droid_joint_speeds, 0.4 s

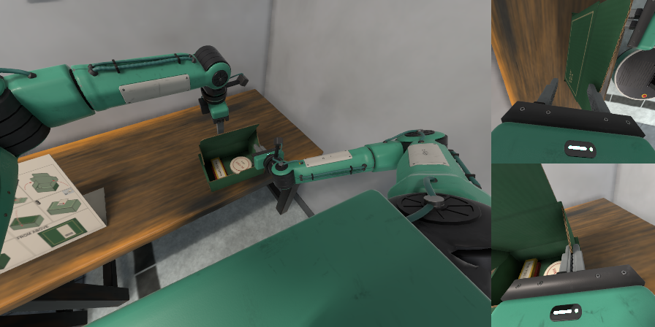R joints 48 63 -88 126 -25 -68 103, 565 -283 909, 95 -4 -30, -5 -100 -3, 2. L joints 100 -1 -97 81 88 -82 -10, 599 -138 1053, 23 -1 -97, -97 4 -23, 60. Torso joints 662. Base. Head -24 52. Camera 124 -34 1446, 56 -25 -79, -41 -91 0

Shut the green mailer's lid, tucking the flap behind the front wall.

[0.00, 0.00, 0.00, -0.01, 0.00, 0.01, 0.01, 1.00, -0.04, -0.02, -0.34, 0.50, -0.76, 0.23, 0.71, 0.59, 0.003, 0.000, 0.000, -0.002, 0.00, 0.00]
